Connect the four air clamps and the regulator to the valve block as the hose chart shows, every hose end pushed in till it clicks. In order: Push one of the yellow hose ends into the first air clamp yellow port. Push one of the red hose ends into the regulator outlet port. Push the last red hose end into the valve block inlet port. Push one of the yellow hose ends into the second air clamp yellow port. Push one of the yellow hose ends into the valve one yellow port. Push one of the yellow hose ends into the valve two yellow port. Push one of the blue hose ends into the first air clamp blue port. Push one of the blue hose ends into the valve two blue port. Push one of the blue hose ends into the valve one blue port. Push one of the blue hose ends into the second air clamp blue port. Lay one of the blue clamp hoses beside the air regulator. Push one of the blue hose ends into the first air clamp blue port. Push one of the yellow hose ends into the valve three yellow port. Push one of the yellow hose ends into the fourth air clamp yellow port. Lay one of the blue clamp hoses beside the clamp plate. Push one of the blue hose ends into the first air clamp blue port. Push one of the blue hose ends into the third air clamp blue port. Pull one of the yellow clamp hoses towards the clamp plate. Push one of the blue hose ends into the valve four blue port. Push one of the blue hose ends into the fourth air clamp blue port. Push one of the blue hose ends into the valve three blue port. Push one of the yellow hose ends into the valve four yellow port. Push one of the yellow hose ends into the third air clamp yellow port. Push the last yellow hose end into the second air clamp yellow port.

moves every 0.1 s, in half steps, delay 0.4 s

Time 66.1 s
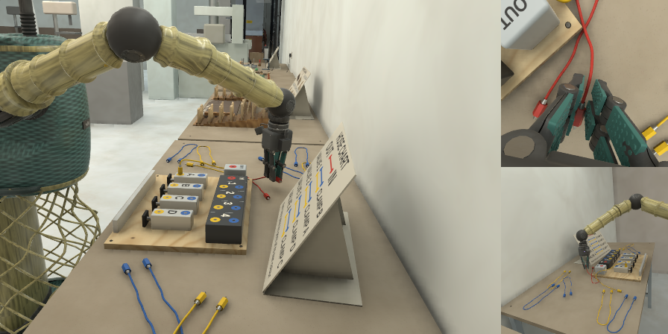C519 R521603556496599509586499551013e438499480

R434502554544538506500
R441508534527522502500e471522447
R454510510512508500500e479512466
R474506484e481506474
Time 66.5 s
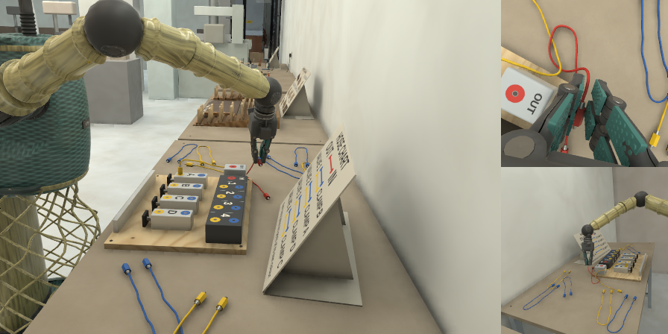C519 R508594568496591542599499511013e428500464

R490496470e481504474
R499484467e481502477
R499484467e482494484
R501486472495500501500e486492489
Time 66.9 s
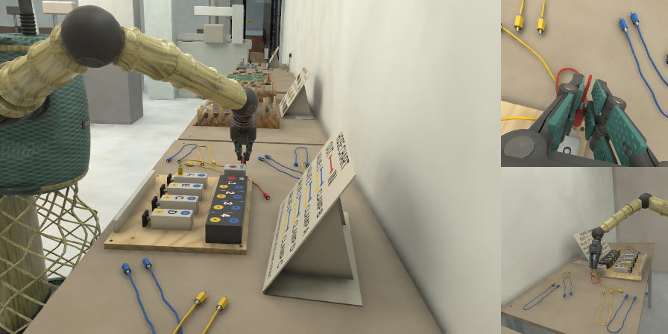C519 R498595574502582557600500498013e424502457

R498488485
R500482493
R500476493
R496466488498510499500
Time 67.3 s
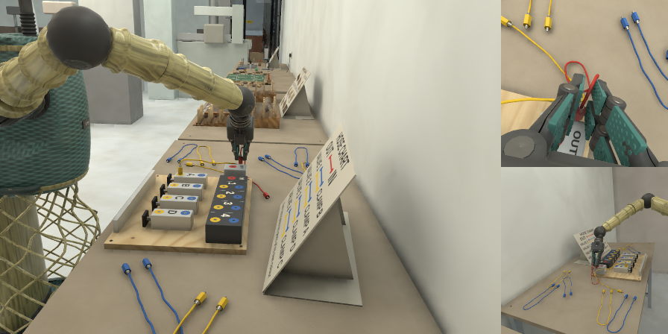C519 R496592569501582558600500498013e420502452

R487466487500520500500
R480478483500530500500
R480496479498536499500
R484506483498526499500
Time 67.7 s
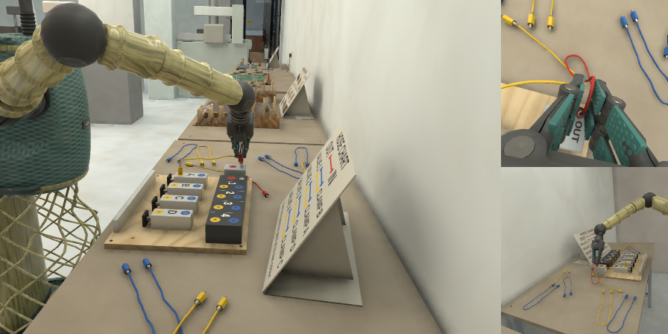C519 R496589566501583556600500497012e418501451

R490508489
R496506495499502502500
hold
hold
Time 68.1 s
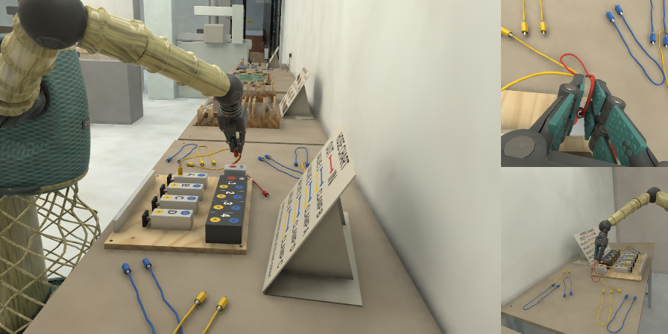C519 R493584562513583555597500477012e410491449

hold
hold
R500508500495500501500
R500516500488500504500
